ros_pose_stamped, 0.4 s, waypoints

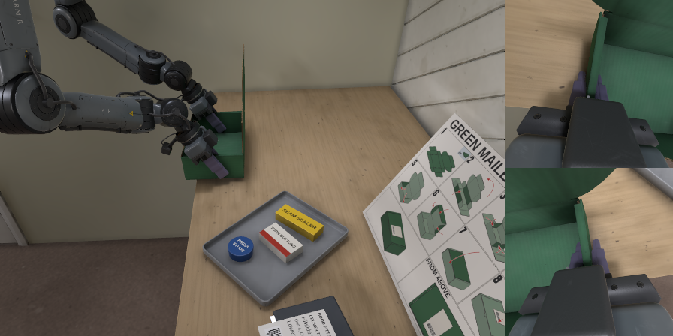R 359 -205 853, 52 -18 -84, -26 -96 4, 15. L 406 32 851, 52 -15 -84, -27 -96 0, 14. Base. Camera 230 -1010 1455, 21 78 -59, 96 -28 -3
right_pose: {position: {x: 0.3589, y: -0.2052, z: 0.8532}, orientation: {x: 0.951, y: -0.122, z: 0.280, w: 0.058}}
right_gripper: {position: 0.0148}
left_pose: {position: {x: 0.4059, y: 0.0316, z: 0.8508}, orientation: {x: 0.951, y: -0.133, z: 0.278, w: 0.039}}
left_gripper: {position: 0.0143}
base: {forward: 0.0000, left: 0.0000, turn_left: 0.000}

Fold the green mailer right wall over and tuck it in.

right_pose: {position: {x: 0.3830, y: -0.2059, z: 0.8668}, orientation: {x: 0.949, y: -0.125, z: 0.288, w: 0.018}}
right_gripper: {position: 0.0078}
left_pose: {position: {x: 0.4265, y: 0.0249, z: 0.8630}, orientation: {x: 0.950, y: -0.128, z: 0.282, w: 0.038}}
left_gripper: {position: 0.0038}
base: {forward: -0.0003, left: 0.0001, turn_left: 0.000}
